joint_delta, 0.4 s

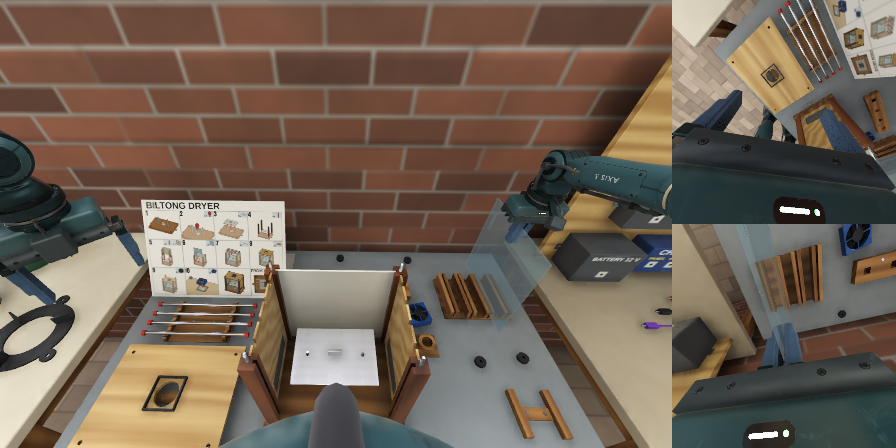R joints 93 42 -120 46 -67 66 1, 602 -441 258, 10 1 -99, 2 100 2, 4. L joints 46 73 -32 112 84 -108 71, 391 388 372, 0 0 -100, 63 -77 0, 110. Torso joints 494. Base. Head 0 40. Camera 115 -1 712, 77 0 -64, 0 -100 0

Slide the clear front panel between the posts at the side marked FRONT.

R668562458661481575586496 L499502500501501502500500 B500500500 E500500
